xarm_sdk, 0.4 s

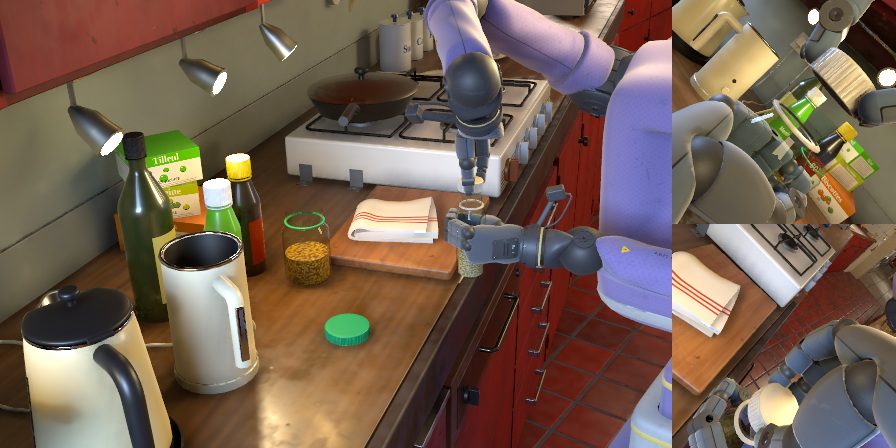R 423 -305 213, 1 0 -100, -94 -34 -1, 28, tips 16 18 105, 26 61 107, 7 61 107. L 414 -345 133, -27 -96 1, -96 27 0, 0, tips 17 -28 102, 26 -35 102, 7 -35 102. Camera 1391 261 666, -69 -59 -42, -63 77 -5
right.set_servo_cartesian([423.2, -304.5, 212.8, -179.7, -0.1, -70.3])
right.set_gripper_position(284)
right.move_thumb(15.8, 18.2, 105.3)
right.move_index(26.3, 61.3, 106.6)
right.move_middle(7.2, 61.3, 106.6)
left.set_servo_cartesian([413.9, -344.5, 133.3, -5.9, -89.5, 80.5])
left.set_gripper_position(0)
left.move_thumb(17.2, -27.7, 101.9)
left.move_index(26.3, -34.6, 101.8)
left.move_middle(7.2, -34.6, 101.8)

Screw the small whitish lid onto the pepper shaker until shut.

right.set_servo_cartesian([421.1, -302.5, 204.6, -179.7, -0.1, -70.4])
right.set_gripper_position(134)
right.move_thumb(22.7, 56.0, 88.3)
right.move_index(26.3, 34.2, 94.2)
right.move_middle(7.2, 45.7, 101.2)
left.set_servo_cartesian([414.0, -344.5, 133.3, -4.5, -89.6, 79.1])
left.move_thumb(19.3, -50.3, 93.2)
left.move_index(26.3, -17.9, 89.2)
left.move_middle(7.2, -27.9, 98.2)
